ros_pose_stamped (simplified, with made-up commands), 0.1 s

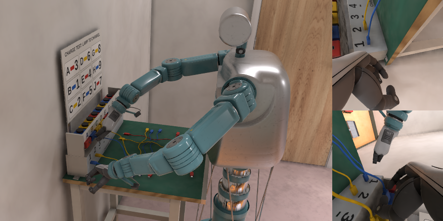R 598 164 146, 62 1 -79, -3 100 -1, 10, tips 19 29 106, 18 64 107, 6 44 67. L 578 349 31, 62 44 -65, -58 82 0, 10, tips 17 -29 106, 18 -65 107, 6 -43 74. Base. Camera 155 1277 847, 13 -89 -43, -98 -17 5
right_pose: {position: {x: 0.5976, y: 0.1641, z: 0.1462}, orientation: {x: -0.018, y: 0.945, z: 0.002, w: 0.326}}
right_gripper: {position: 0.0097}
right_thumb: {thumb_x: 0.0193, thumb_y: 0.0293, thumb_z: 0.1063}
right_index: {index_x: 0.0182, index_y: 0.0640, index_z: 0.1074}
right_middle: {middle_x: 0.0065, middle_y: 0.0440, middle_z: 0.0667}
left_pose: {position: {x: 0.5784, y: 0.3494, z: 0.0313}, orientation: {x: -0.276, y: 0.864, z: 0.126, w: 0.401}}
left_gripper: {position: 0.0099}
left_thumb: {thumb_x: 0.0174, thumb_y: -0.0292, thumb_z: 0.1064}
left_index: {index_x: 0.0177, index_y: -0.0649, index_z: 0.1073}
left_middle: {middle_x: 0.0058, middle_y: -0.0432, middle_z: 0.0739}
base: {forward: 0.0000, left: 0.0000, turn_left: 0.000}

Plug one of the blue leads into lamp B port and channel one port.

right_pose: {position: {x: 0.5975, y: 0.1641, z: 0.1462}, orientation: {x: -0.018, y: 0.945, z: 0.002, w: 0.326}}
right_gripper: {position: 0.0102}
right_thumb: {thumb_x: 0.0173, thumb_y: 0.0293, thumb_z: 0.1063}
right_index: {index_x: 0.0180, index_y: 0.0635, index_z: 0.1073}
right_middle: {middle_x: 0.0065, middle_y: 0.0441, middle_z: 0.0720}
left_pose: {position: {x: 0.5785, y: 0.3489, z: 0.0311}, orientation: {x: -0.275, y: 0.864, z: 0.126, w: 0.401}}
left_gripper: {position: 0.0100}
left_thumb: {thumb_x: 0.0176, thumb_y: -0.0291, thumb_z: 0.1064}
left_index: {index_x: 0.0177, index_y: -0.0649, index_z: 0.1072}
left_middle: {middle_x: 0.0062, middle_y: -0.0433, middle_z: 0.0738}
